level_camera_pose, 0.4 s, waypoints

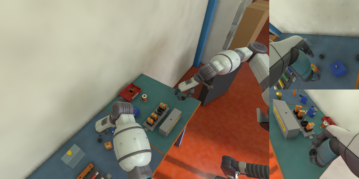R 264 851 661, 0 100 -1, -100 0 9, 21, tips 22 36 153, 33 79 154, 9 77 154. L -234 803 395, 0 100 1, 98 0 19, 38, tips 21 -17 153, 22 -98 154, 9 -54 93. Base. Camera 923, -7 74 67, 100 10 0
R566713415500600499400500509021t500500500i500500500m500500500 L442701349500600501598500519038t500500500i500500500m500500500 B500500500

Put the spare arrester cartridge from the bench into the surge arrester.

R566713415500600499400500509006t501522493i498487496m500490496 L438708339500600500597500524039i500499500
